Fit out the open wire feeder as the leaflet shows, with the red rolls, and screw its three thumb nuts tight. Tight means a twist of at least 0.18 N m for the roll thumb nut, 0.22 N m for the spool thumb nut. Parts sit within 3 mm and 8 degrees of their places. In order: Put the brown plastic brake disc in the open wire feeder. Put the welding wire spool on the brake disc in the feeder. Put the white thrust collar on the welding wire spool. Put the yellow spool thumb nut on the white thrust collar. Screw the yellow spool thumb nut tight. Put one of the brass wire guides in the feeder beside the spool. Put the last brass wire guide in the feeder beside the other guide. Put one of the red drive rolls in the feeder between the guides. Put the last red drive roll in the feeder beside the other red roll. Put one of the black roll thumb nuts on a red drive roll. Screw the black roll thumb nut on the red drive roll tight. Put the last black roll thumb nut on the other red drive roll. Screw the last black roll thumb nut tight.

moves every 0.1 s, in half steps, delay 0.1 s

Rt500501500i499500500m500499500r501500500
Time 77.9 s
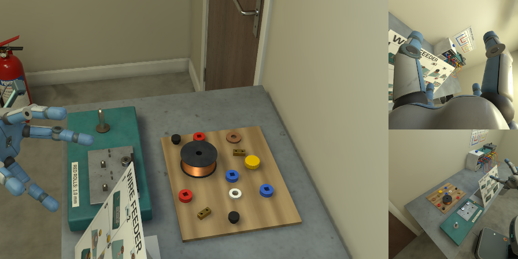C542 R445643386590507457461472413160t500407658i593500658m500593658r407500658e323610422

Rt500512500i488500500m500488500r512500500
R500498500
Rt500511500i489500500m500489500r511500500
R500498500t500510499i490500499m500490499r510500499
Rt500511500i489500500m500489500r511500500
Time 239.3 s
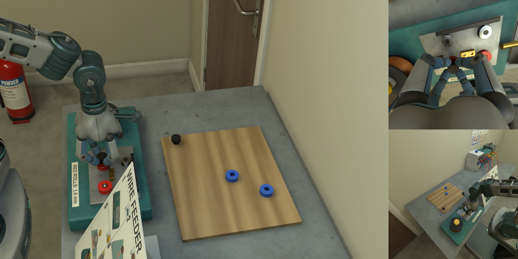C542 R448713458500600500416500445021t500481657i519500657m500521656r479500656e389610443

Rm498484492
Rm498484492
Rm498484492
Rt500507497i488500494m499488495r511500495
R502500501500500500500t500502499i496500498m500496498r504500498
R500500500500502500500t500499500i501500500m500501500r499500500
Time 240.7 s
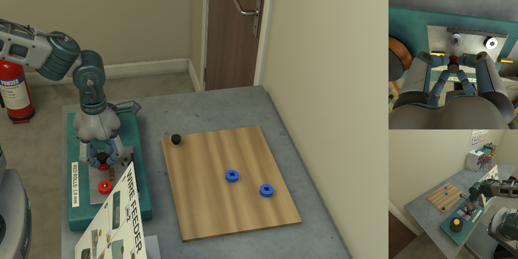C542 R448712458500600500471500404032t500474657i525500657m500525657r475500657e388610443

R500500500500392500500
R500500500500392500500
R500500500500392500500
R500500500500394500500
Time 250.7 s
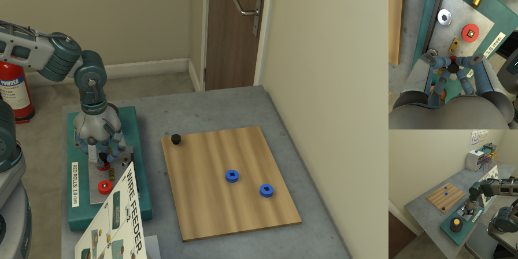C542 R448713458500600500405500531022t500480657i521500658m500521658r479500658e389610440

R500500500500610500500m500482491r517500491
R501500498500608500500t500510495e497500512
R500500500500608500500
R500498500500608500500
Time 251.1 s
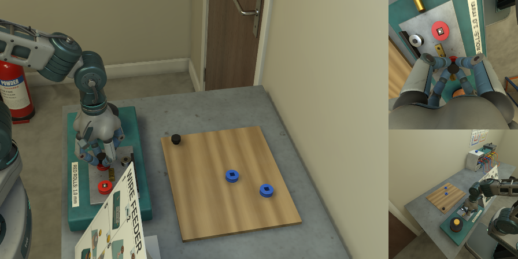C542 R448713458500600500455500590021t500480657i520500657m500520658r480500657e389610442

R501500498500608500500
R500500500500610500500
R500500500500610500500
R501500498500608500500
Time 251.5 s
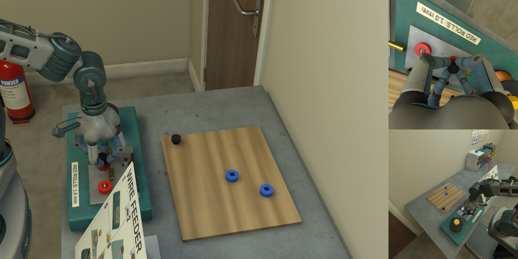C542 R448713458500600500533500595021t500480657i520500657m500520658r480500657e389610442

R501500498500608500500
R500500500500608500500
R501500498500608500500
R501500498500610500500
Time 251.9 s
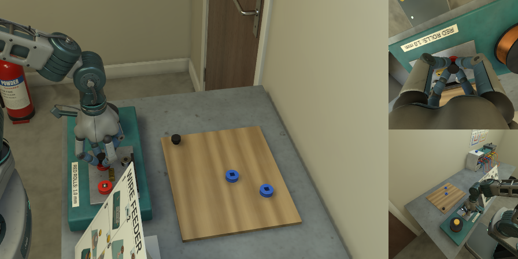C542 R448713458500600500590500544021t500480657i520500657m500520658r480500657e388610442

R501500498500610500500
R501500498500608500500
R501500498500608500500
R501500498500610500500
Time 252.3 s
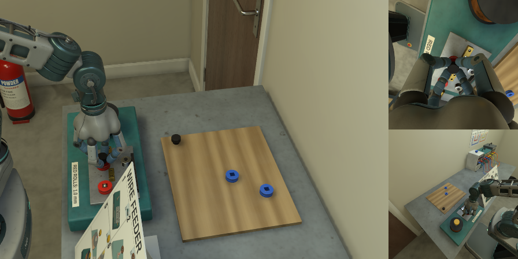C542 R448713458500600500595500467021t500480657i520500657m500520658r480500657e388610443

R501500498500610500500
R501500498500608500500
R501500498501608498500
R501500498501608498500
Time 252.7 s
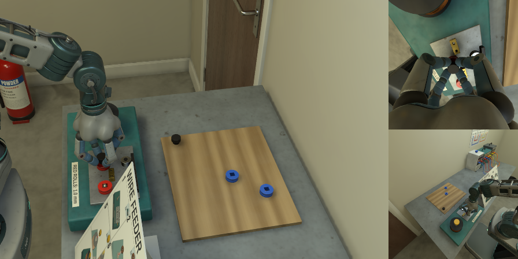C542 R448713458500600500543500410021t500480657i520500657m500520658r480500657e388610443

R501500498500610500500
R501500498502610501500
R501500498500608500500
R501500498500608500500
